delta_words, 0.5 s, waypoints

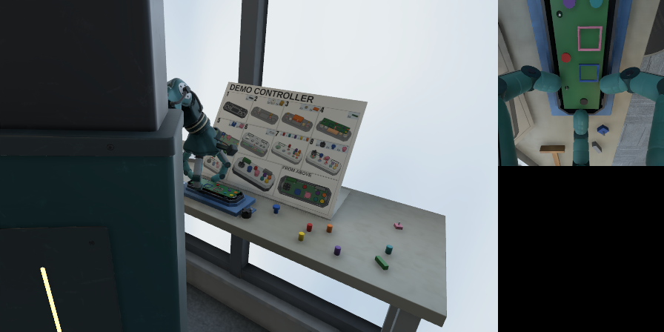R -103 349 696, -2 100 1, -89 -1 -46, 46, tips 0 -32 138, 27 15 136, -26 15 136. Base. Camera 376, 2 38 92, 100 -6 0

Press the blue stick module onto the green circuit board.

R up 6 open 1t500500500i501500500m499500500
